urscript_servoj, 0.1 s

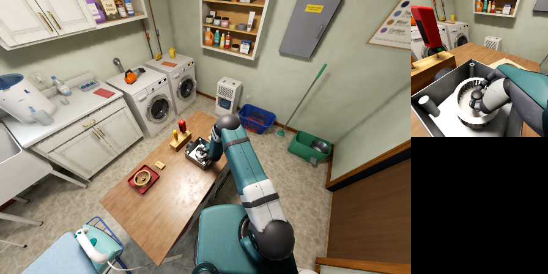R joints -21 67 104 -37 53, 591 239 73, 13 56 -82, 94 -32 -7, 14, tips 15 27 124, 15 66 125, 7 45 63. Torso joints 869. Base. Camera 16 178 955, 63 4 -78, 6 -100 0
servoj([-0.3610, 1.1760, 1.8092, -0.6400, 0.9190])
rq_move(218)
set_thumb([0.015, 0.027, 0.124])
set_index([0.015, 0.066, 0.125])
set_middle([0.007, 0.045, 0.063])
set_torso([0.869])
set_base([0.000, 0.000, 0.0000])

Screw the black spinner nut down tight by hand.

servoj([-0.3560, 1.2159, 1.8355, -0.7895, 1.0602])
rq_move(255)
set_thumb([0.019, 0.044, 0.120])
set_index([0.018, 0.049, 0.120])
set_middle([0.007, 0.044, 0.063])
set_base([0.000, 0.000, -0.0003])
